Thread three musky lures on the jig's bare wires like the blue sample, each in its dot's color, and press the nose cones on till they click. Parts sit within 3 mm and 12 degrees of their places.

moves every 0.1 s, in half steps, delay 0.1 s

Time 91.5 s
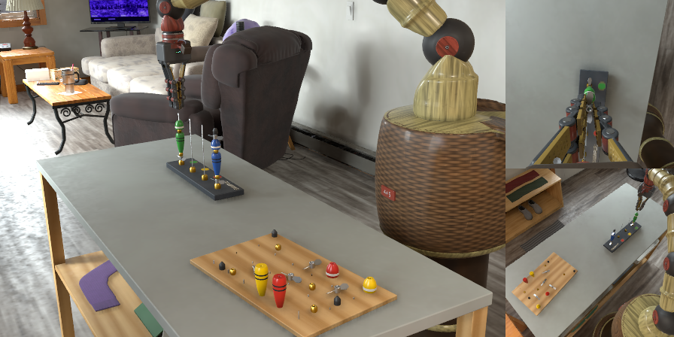C518 R440600729500600500582500558009e536497697

hold
hold
R503500497
R503504497
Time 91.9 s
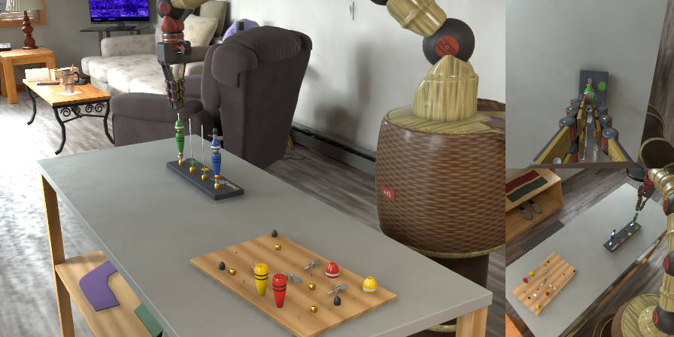C518 R440600729500600500582500558009e535496697

R504508499
R504508499
R504508499
R504508499
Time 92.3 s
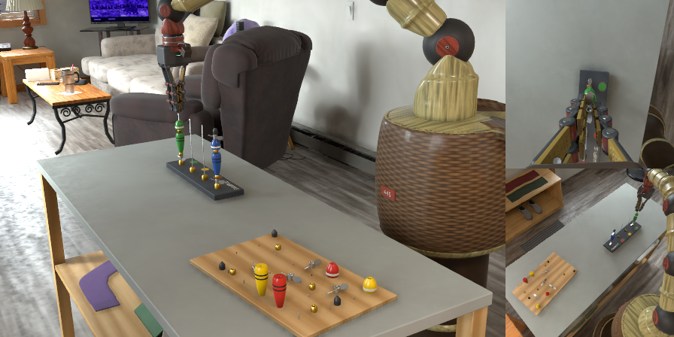C518 R440602729500600500582500558009e535497697

R504508499
R503508500
hold
hold
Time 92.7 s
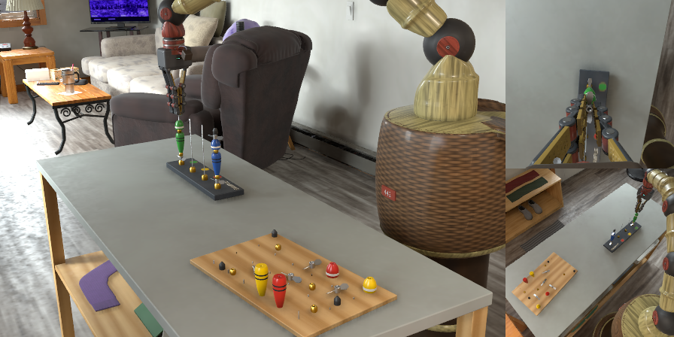C518 R441604728500600500582500558009e534498697

hold
R503504500
R503512500
R503514500
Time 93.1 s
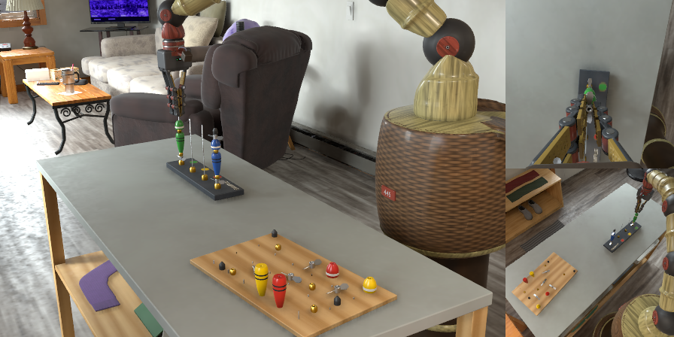C518 R441605728500600500582500558009e534499698

R503510500500502500511
hold
R503498500
hold
